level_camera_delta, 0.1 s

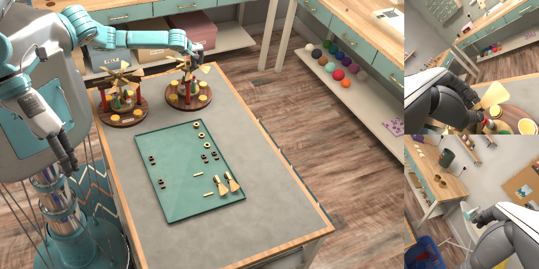R -265 593 500, 0 100 0, 71 0 -71, 96, tips 15 -12 123, 21 106 124, 4 106 125. L 22 1009 1360, 9 99 6, -49 9 -87, 8, tips 15 -35 125, 24 -57 126, 6 -58 125. Base. Camera 1208, 3 73 68, 100 -4 0

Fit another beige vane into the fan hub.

R499500500 L496500495499520502492t502491497i499505498m500503499 B500500500
